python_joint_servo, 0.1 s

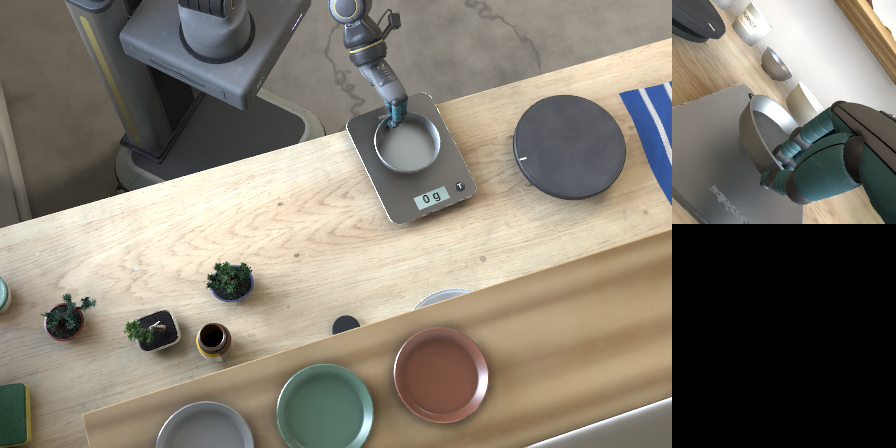R joints 79 -36 74 135 -15 8 55, 466 -64 962, 27 -25 -93, 77 -52 37, 0, tips 14 32 104, 17 43 105, 4 43 105. Torso joints 480. Camera 638 -729 2375, -12 30 -95, 89 45 3
arm.servo_j([1.383, -0.636, 1.294, 2.361, -0.257, 0.135, 0.959])
arm.gripper.move(0.000)
arm.move_thumb(0.014, 0.032, 0.104)
arm.move_index(0.017, 0.043, 0.105)
arm.move_middle(0.004, 0.043, 0.105)
torso.move(0.480)

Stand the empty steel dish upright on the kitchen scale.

arm.servo_j([1.400, -0.640, 1.314, 2.362, -0.254, 0.124, 0.965])
arm.move_thumb(0.017, 0.056, 0.093)
arm.move_index(0.016, 0.026, 0.096)
arm.move_middle(0.004, 0.033, 0.099)
